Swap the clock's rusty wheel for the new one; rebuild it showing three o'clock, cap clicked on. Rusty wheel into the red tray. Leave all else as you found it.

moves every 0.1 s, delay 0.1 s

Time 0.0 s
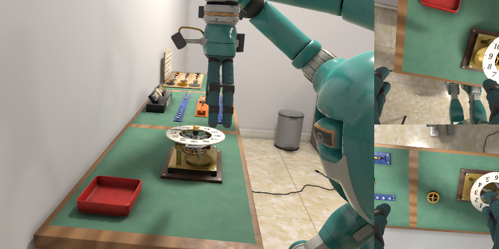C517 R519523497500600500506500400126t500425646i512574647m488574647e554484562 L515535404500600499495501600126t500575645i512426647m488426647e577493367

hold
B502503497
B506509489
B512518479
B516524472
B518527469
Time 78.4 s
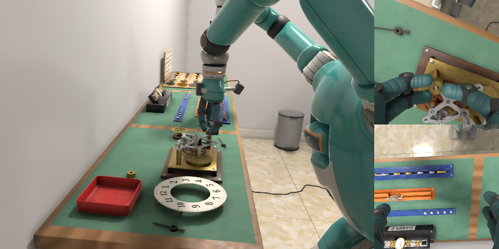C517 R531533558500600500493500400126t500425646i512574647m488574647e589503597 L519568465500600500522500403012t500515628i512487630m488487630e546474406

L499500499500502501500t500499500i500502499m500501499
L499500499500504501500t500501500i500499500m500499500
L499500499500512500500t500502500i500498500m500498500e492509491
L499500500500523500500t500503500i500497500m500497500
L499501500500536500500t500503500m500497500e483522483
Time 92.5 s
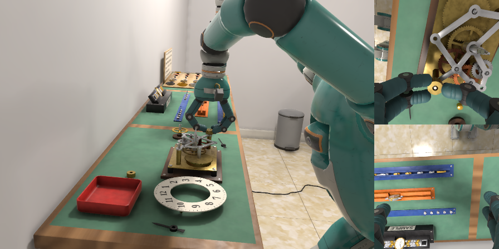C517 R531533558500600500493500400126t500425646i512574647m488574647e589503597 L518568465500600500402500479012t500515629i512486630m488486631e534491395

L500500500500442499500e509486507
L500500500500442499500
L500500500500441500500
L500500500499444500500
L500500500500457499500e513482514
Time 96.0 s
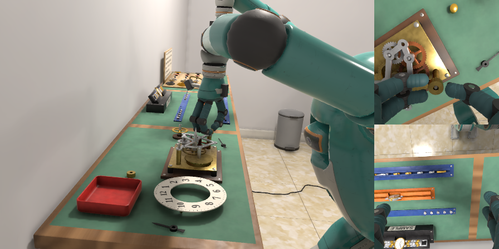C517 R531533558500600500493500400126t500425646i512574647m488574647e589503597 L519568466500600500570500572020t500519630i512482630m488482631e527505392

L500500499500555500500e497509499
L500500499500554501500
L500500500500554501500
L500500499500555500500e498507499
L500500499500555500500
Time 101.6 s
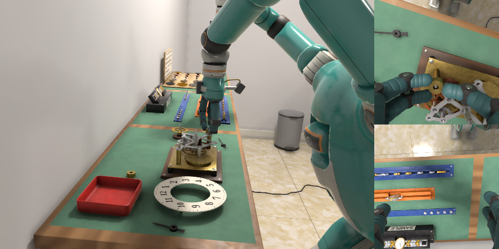C517 R531533558499600500493500400126t500425646i512574647m488574647e589503597 L519567465500600500511500401012t500516629i512487631m488487631e544476404

L499500500500553500500
L500500500500557501500
L500500500500557501500m500498500
L500500500500558500500t500500501
L500500501500558500500i500499500e492513495
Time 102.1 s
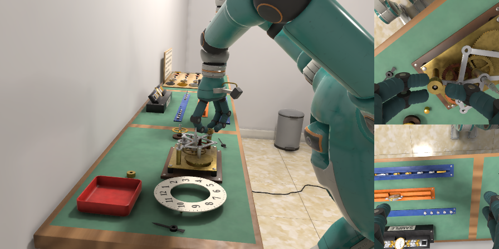C517 R531533558499600500493500400126t500425646i512574647m488574647e589503597 L518568465500600500425500434019t500519628i512483631m488483631e536487396

L500500501500558501500
L500500501500558501500
L500501501500558500500e494512496
L500501501500558500500
L501500501500558500500
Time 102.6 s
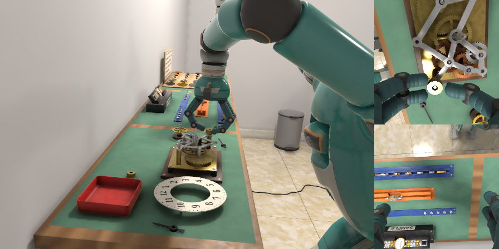C517 R531533558500600500493500400126t500425646i512574647m488574647e589503597 L518568466500600500407500538020t500519629i512482631m488482631e532494394

L501500500500557501500
L501500500501558501500e496510497
L500500500500558500500
L501500500500558500500
L501500500500556500500e496510498
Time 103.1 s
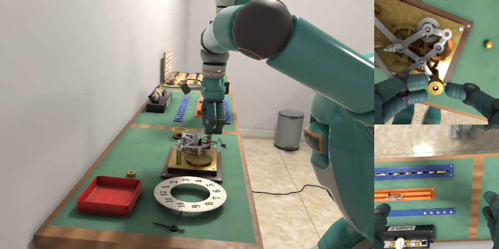C517 R531533558500600500493500400126t500425646i512574647m488574647e589503597 L518568466500600500492500600020t500519629i512482631m488481631e529501392

L500500500500543501500
L501500500500528500500
L501500500500514500500
L500500500
hold
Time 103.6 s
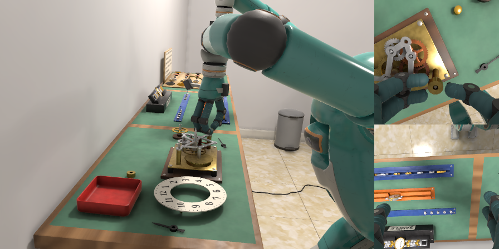C517 R531533558500600500493500400126t500425646i512574647m488574647e589503597 L519568466500600500557500582020t500519629i512482631m488482631e527505392

hold
Lt500495500i500505500m500506500
L500500500500498500500
L500500500500495500500i500505500m500506500
L499500500500490500500t500502500i500506500m500506500
L499500500500481500500t500501499i500501499m500501499
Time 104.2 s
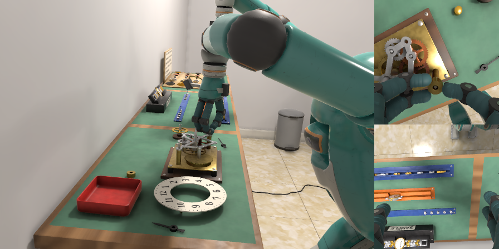C517 R531533558500600500493500400126t500425646i512574647m488574647e589503597 L519568466500600500554500584012t500515630i512486631m488486631e528505392

L500500500500472500500t500498498i500501498m500502498e503492501
L500500501500459499500t500495497i500502498m500503497
L500500501500448499500t500495497m500504497
L499500500500444500500t500495498i500503499m500506497e505488502
L499500500500443500500t500496499
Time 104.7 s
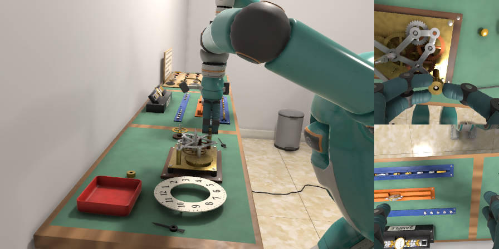C517 R531533558500600500493500400126t500425646i512574647m488574647e589503597 L518568466500600500493500600012t500515628i512487630m488486631e529502392

L499500500500442500500
L499500500500442499500e506487503
L499500500500443499500
L499500500500442500500
L499500500499442500500e507487505
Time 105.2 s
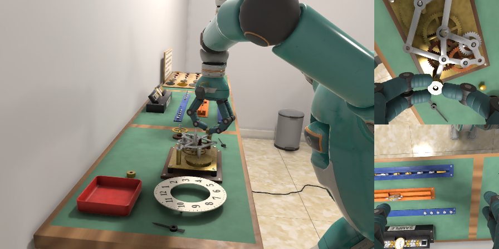C517 R531533558499600500493500400126t500425646i512574647m488574647e589503597 L518567465500600500409500541011t500515629i512487631m488486632e532495394

L500500500500443499500
L500500500500443499500
L499500499500443499500e509485506
L500500500500443500500
L500500500500443500500
